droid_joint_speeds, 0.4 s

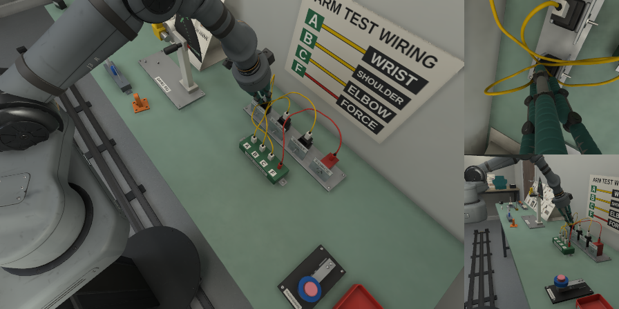R joints -60 68 58 84 5 15 14, 694 73 101, 43 -2 -90, -50 -84 -22, 19. Torso joints 810. Base. Camera 231 -270 706, 33 36 -87, 75 -67 1

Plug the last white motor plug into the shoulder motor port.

[0.01, -0.02, 0.00, -0.01, -0.02, 0.02, 0.01, 0.73, 0.000, 0.000, 0.000, 0.000]
